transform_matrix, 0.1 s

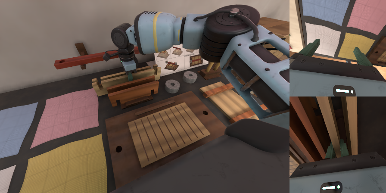R 637 -109 68, 0 0 -100, 100 0 0, 16. L 434 394 243, 0 0 -100, 0 -100 0, 110. Base. Head -22 50. Camera 227 -29 415, 60 -24 -77, -37 -93 0
right matrix: -0.004 1.000 0.002 0.637 1.000 0.004 0.003 -0.109 0.003 0.002 -1.000 0.068; gripper: 0.016
left matrix: 1.000 0.000 0.000 0.434 0.000 -1.000 0.000 0.394 0.000 0.000 -1.000 0.243; gripper: 0.110
base: 0.000 0.000 0.000
head: -0.383 0.873

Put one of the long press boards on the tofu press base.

right matrix: -0.004 1.000 0.003 0.637 1.000 0.004 0.004 -0.109 0.004 0.003 -1.000 0.095; gripper: 0.000
left matrix: 1.000 0.000 0.000 0.433 0.000 -1.000 0.000 0.394 0.000 0.000 -1.000 0.243
